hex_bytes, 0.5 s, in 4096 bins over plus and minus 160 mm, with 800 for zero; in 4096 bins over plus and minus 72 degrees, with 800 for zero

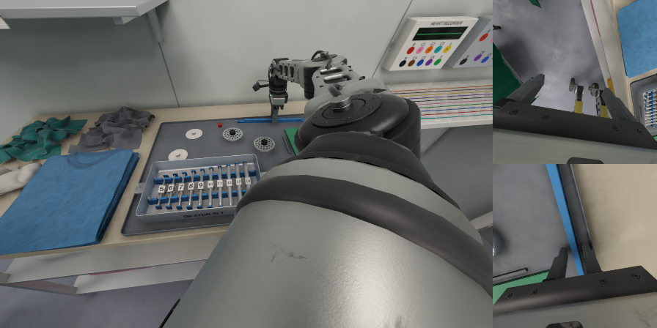R 123 442 679, 0 100 0, -2 0 100, 30. L -518 210 -73, 0 100 0, 50 0 87, 110. Base. Head -60 48. Camera 466, 0 74 67, 100 0 0

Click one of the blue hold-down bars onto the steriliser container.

80880080E8027FB7FCFFF800800800800800800000800800800800800
